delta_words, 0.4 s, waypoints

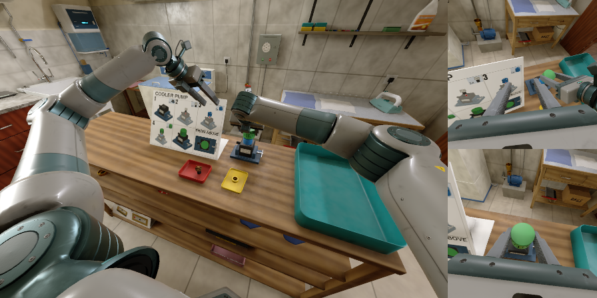R 120 381 594, 22 75 63, 95 -1 -32, 56. L -59 247 615, 51 76 41, 81 -26 -53, 62. Camera 1382, 0 63 77, 100 0 0

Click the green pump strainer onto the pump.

R down 13 away 1 close 16 L right 0
